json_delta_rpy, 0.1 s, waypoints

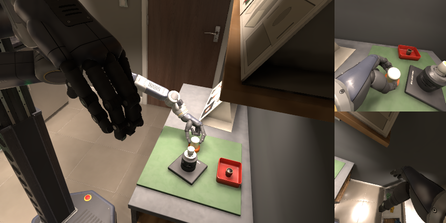R 547 -104 1421, 0 0 -100, 100 0 0, 96, tips 15 -12 123, 21 106 124, 4 106 125, -13 107 122, -28 104 102. L 492 463 880, 39 -59 -71, -83 -56 0, 36, tips 15 -21 124, 24 -72 125, 6 -71 125, -10 -40 65, -21 -39 59. Base. Camera 746 -267 1592, -40 70 -59, 84 53 6

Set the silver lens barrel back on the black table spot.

{"right": {"position": {"x": -0.3, "y": 0.0, "z": 0.2}, "rotation": {"roll": 0.1, "pitch": -0.1, "yaw": 0.0}}, "left": {"position": {"x": -0.3, "y": 0.6, "z": 17.0}, "rotation": {"roll": -0.1, "pitch": 0.0, "yaw": -0.6}, "grip": 0.20, "thumb": {"thumb_x": 1.1, "thumb_y": -20.1, "thumb_z": -4.8}, "index": {"index_x": -0.9, "index_y": 10.9, "index_z": -1.9}, "middle": {"middle_x": 0.0, "middle_y": 9.0, "middle_z": -3.0}, "ring": {"ring_x": 0.0, "ring_y": 0.0, "ring_z": -4.5}, "little": {"little_x": 1.4, "little_y": 0.0, "little_z": -4.1}}, "base": {"forward": 0.0, "left": 0.1, "turn_left": 0.0}}
